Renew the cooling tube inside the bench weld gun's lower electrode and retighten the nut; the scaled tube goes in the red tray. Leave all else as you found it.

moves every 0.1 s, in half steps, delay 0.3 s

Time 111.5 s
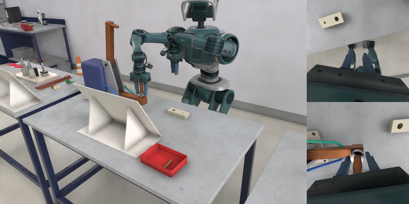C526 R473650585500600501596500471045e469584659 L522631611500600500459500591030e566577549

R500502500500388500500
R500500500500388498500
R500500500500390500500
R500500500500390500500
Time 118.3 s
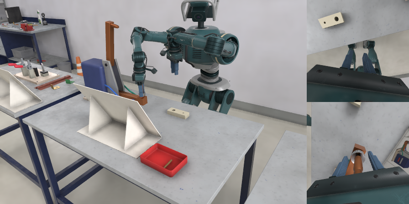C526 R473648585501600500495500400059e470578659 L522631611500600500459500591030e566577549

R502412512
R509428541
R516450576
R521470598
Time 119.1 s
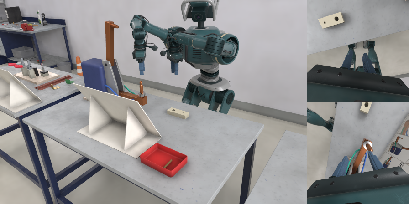C526 R477621602500600500495500400059e467561680 L522631611500600500459500591030e566577549

R517492570
R511496541
R503500516
hold
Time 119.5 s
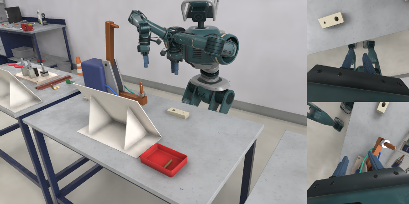C526 R482618623500600500495500400059e464558698 L522631611500600500459500591030e566577549

R500500500
hold
hold
hold
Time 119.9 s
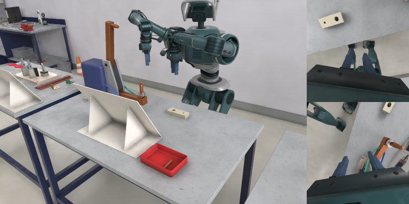C526 R483618627501600500495500400059e464558699 L522631611500600500459500591030e566577549

hold
hold
hold
hold
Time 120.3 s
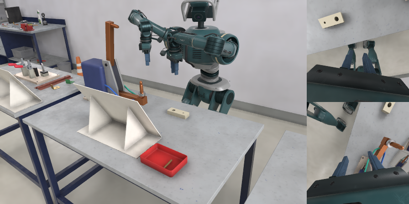C526 R483618627501600501495501400059e464558699 L522631611500600500459500591030e566577549

hold
hold
hold
hold
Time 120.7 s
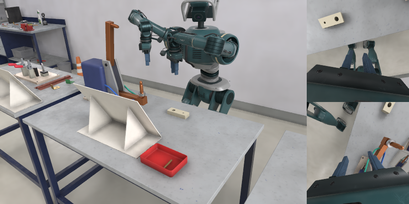C526 R483618627501600501495501400059e464558699 L522631611500600500459500591030e566577549

done
